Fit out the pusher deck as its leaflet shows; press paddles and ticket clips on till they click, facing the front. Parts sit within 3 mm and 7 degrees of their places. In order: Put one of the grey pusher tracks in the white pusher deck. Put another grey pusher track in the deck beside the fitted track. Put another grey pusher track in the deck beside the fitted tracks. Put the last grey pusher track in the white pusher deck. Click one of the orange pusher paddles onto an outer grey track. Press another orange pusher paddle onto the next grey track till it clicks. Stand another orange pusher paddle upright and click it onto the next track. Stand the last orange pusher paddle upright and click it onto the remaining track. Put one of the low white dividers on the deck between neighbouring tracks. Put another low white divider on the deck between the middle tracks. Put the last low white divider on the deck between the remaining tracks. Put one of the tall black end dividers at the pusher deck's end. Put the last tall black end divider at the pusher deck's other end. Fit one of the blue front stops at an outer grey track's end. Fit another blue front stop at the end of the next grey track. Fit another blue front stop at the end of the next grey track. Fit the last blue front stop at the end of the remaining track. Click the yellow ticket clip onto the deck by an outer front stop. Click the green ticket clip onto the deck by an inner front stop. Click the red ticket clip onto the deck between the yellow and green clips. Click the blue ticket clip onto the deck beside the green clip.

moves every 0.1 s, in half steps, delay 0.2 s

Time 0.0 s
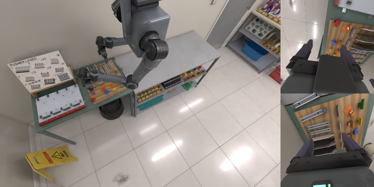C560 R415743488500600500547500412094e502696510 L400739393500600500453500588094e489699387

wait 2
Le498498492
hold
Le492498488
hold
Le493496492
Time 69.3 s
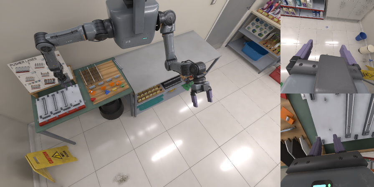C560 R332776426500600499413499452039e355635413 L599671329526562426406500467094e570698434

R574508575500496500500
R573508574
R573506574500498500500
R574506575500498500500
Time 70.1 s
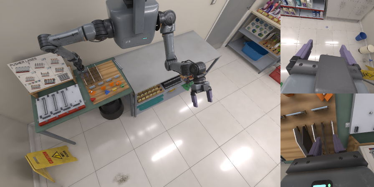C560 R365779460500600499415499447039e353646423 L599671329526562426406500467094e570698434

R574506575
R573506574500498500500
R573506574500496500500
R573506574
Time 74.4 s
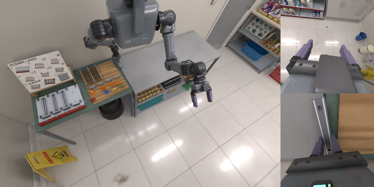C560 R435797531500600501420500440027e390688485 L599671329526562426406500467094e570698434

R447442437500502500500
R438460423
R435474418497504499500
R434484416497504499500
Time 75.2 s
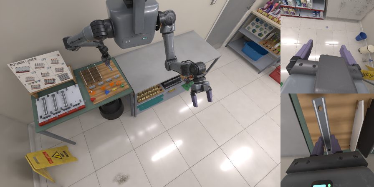C560 R410781500500600501418500443027e362672456 L599671329526562426406500467094e570698434

R432498416500504500500
R432496416500504500500
R431496419500504500500
R433496418
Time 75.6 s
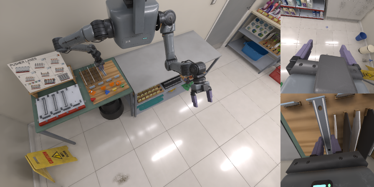C560 R394780481500600500416500445027e355661439 L599671329526562426406500467094e570698434

R433496418500502500500
R432498416500504500500
R430498417500504500500
R431496419500504500500
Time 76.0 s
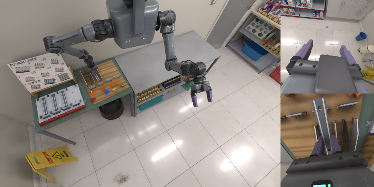C560 R379780463500600500415500447027e354649425 L599671329526562426406500467094e570698434

R431496419
R429496419500502500500
R427496420500504500500
R426496423500504500500
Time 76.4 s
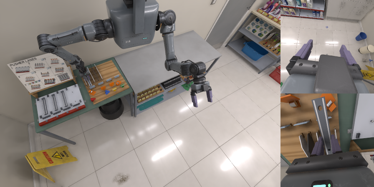C560 R363779444500600500414500449027e354639416 L599671329526562426406500467094e570698434

R426498423500504500500
R422498426
R420498431501502502500
R419510435
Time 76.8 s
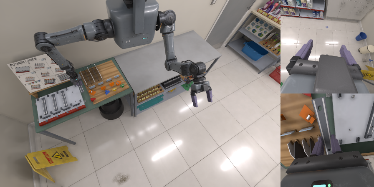C560 R346778427501600500412501452027e355635413 L599671329526562426406500467094e570698434

R425528440498502501500
R445552458
R468570477
R489568491
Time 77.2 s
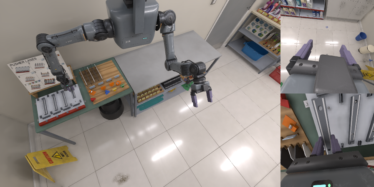C560 R330785414500600500412500453027e355643416 L598671329526562426406500467094e570698434

R499552498501500502500
R500528500
hold
hold
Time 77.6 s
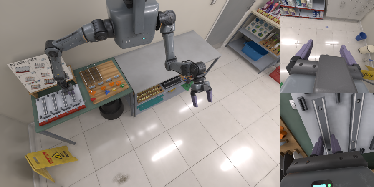C560 R329796413500600500412500453027e356655420 L599671329526562426406500467094e570698434

hold
R499510503499500498500
R495518504
R499520503
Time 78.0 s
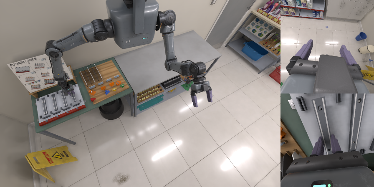C560 R329797413500600500412500453027e356656421 L599671329526562426406500467094e570698434

R500518500500502500500
R500518500
R498516501
hold
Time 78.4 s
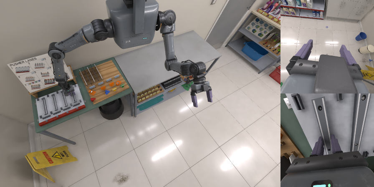C560 R329801414501600500411501454027e358661423 L599671329526562426406500467094e570698434

hold
hold
R500502500500500500512
hold
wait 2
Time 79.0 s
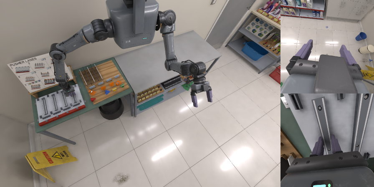C560 R328802414501600500411501454027e358662423 L599671329526562426406500467094e570698434

R500500500
hold
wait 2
R506480500
R516458503498502501500
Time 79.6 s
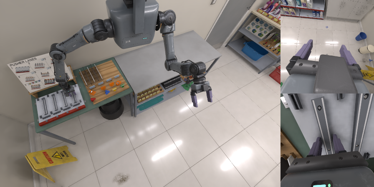C560 R328802414501600500411501454039e358662423 L599671329526562426406500467094e570698434

R531456507494510500500
R554468511487520500500
R558478511483528499500
R549482508483530499500
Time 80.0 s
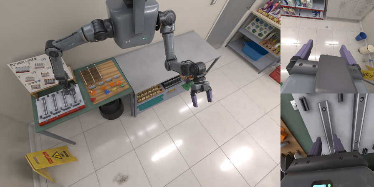C560 R334795415500600497409499459039e355651420 L598671329526562426406500467094e570698434

R545484509482530497500
R547486509482530497500
R549488510484532497500
R548488506484532497485
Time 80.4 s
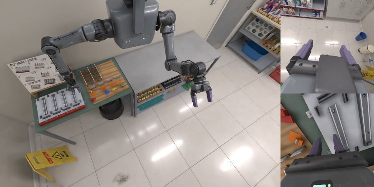C560 R345790417499599483402496481039e354647420 L599671329526562426406500467094e570698434

R547488509484532497500
R550488512486532496500
R550488512488532495500
R550488512489532497500
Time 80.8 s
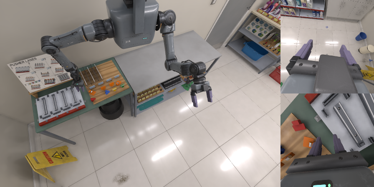C560 R356788419496596472400497507034e354647421 L599671329526562426406500467094e570698434

R550488512489534499500
R552488513491534499500
R554488512491534499500
R552490513494534500500
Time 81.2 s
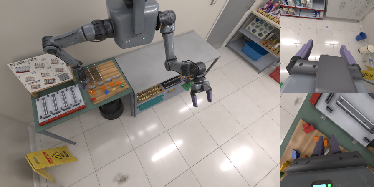C560 R367785421489594466405501533024e354650424 L599671329526562426406500467094e570698434

R553490515494534502500
R553488515494536502500
R553488517497536503500
R553490517497534505500
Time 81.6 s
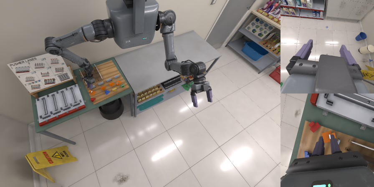C560 R379782425480592466418503557024e355655429 L599671329526562426406500467094e570698434

R555490516496534508500
R557490516496534508500
R562490516496530508500
R562492518498524507500
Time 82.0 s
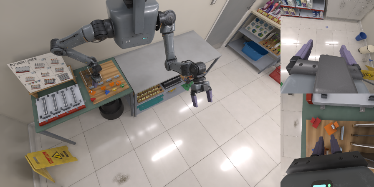C560 R392779428467590471436502577024e358667438 L599671329526562426406500467094e570698434

R549508516499514504500e549574556
R525524507e534542548
R507518502499502503500e517520528
hold
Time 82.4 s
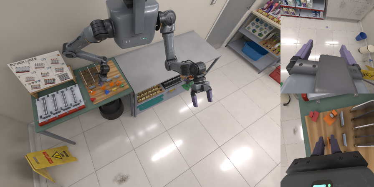C560 R404780432460588476448500586024e367681449 L599671329526562426406500467094e570698434

hold
hold
R500518500
R501536502
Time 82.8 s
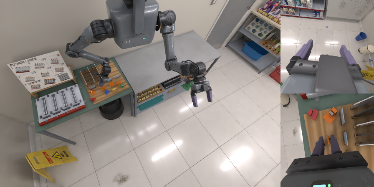C560 R404781432459588476449500586024e368682450 L599671329526562426406500467094e570698433

R501540502
R500538500
R502530499
R502520499
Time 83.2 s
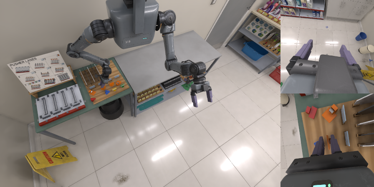C560 R404789432459588475449500586024e370684452 L599671329526562426406500467094e570698433

R500510500
hold
hold
R500500500500500500476
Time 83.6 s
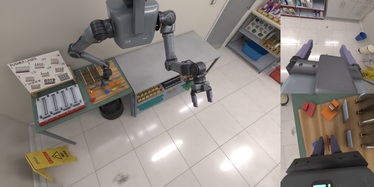C560 R404792432459588475449500586024e370685452 L599671329526562426406500467094e570698433

hold
hold
hold
hold
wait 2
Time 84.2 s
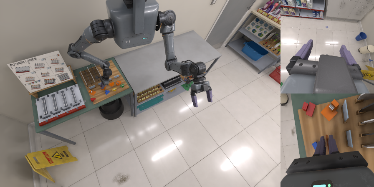C560 R404792432459588475449500586004e370685452 L599671329526562426406500467094e570698433

hold
R500476500
R496452499
R475438493
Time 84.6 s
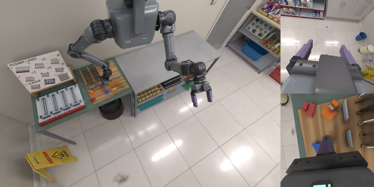C560 R404790432459588475449500586003e370685452 L599671329526562426406500467094e570698433

R454432487
R433434481
R419442477
R413450475
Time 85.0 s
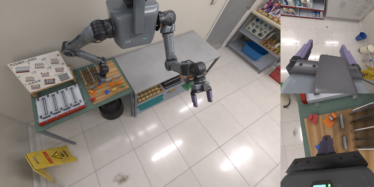C560 R395776430459588475449500586003e360671444 L599671329526562426406500467094e570698433

R413456475
R413458477502502499500
R409458478
R407458479
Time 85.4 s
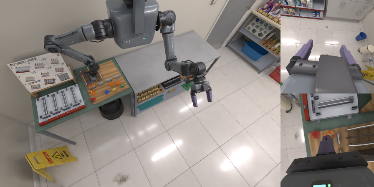C560 R375766424459588475449500586003e353645422 L598671329526562426406500467094e570698434

R407458479500502500500e530422422
R407458477e525432446
R407458477500502500500e524438461
R407458479
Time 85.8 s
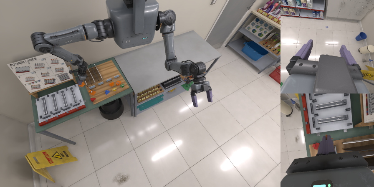C560 R354756419459588476450501586003e359626404 L599670329526562426406500467094e570697434

R407458479501502502500
R408458480
R408458480
R406458479500502500500
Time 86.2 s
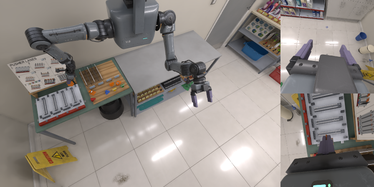C560 R334747414458588477451500587003e364616397 L599670329526562426406500467094e570698433

R407460479
R408460480e509492489
R408458480
R407458479
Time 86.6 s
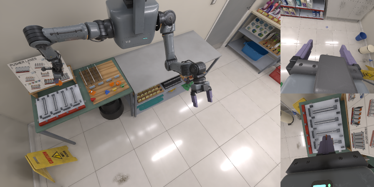C560 R313738410458588477452500588003e367612394 L599670329526562426406500467094e570698434

R407458479500502500500
R408458480
R408458480
R407458479
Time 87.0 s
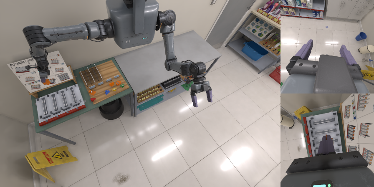C560 R292728405458588477453500588003e366612395 L599671329526562426406500467094e570698434

R407460479
R407460479499502503500
R408460480
R412464481
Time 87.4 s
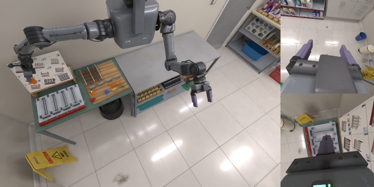C560 R271719400458588478453500588003e361617401 L599671329526562426406500467094e570697434

R424472484500500500500
R450494486
R472516492
R489514497
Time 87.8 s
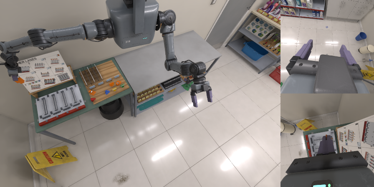C560 R255714397458588478453500589003e355628412 L598671329526562426406500467094e570697434

R496504499
hold
hold
hold
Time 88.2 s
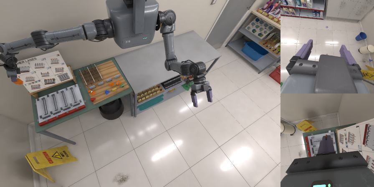C560 R253716396458588478453500589003e354631415 L599671329526562426406500467094e570697434

R500504500e501506497 L500504500e502506499
R500512500e501514497 L500512500e502514499
R500522500e500522500 L500522500e500522500
R499528498e500530500 L500530500e500530500
R500538500e500538500 L500538500e500538500
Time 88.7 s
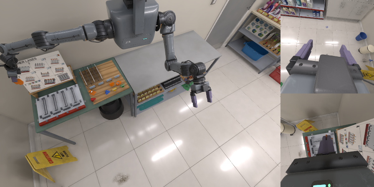C560 R253718396458588478453500588003e354634415 L599673329526562426406500467094e570700434

R501546502e500542500 L500546500e498542501
R500552500e499546503 L500552500e495546504
R500548500e499546503 L498550501e497544505
R500542500e500542500 L500542500e501540502
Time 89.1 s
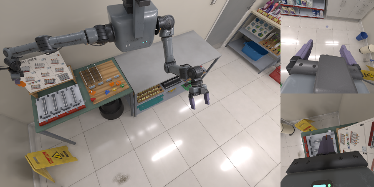C560 R253727396458588478453500589003e354644415 L599682329526562426406500467094e569710434

R500538500e500538500 L500538500e502538499
R500536500e500538500 L500536500e501538497
R500538500e500538500 L500536500e502540499
R500542500e500540500 L500540500e500540500
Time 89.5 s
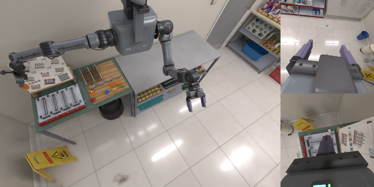C560 R253737396458588478453500588003e354653415 L598692329526562426406500467094e569719434

R500540500e500540500 L500540500e500540500
R501540502e500540500 L500540500e500540500
R500538500e499540498 L500540500e500540500
R500540500e500540500 L500540500e500540500
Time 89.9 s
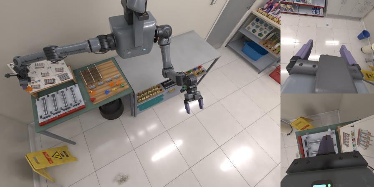C560 R253746396458588478453500588003e354662415 L598701329526562426406500467094e569728434

R499538498e500540500 L500540500e500540500
R500540500e500540500 L500540500e500540500
R500538500e500538500 L500538500e501538497
R501540502e500540500 L500538500e502540499
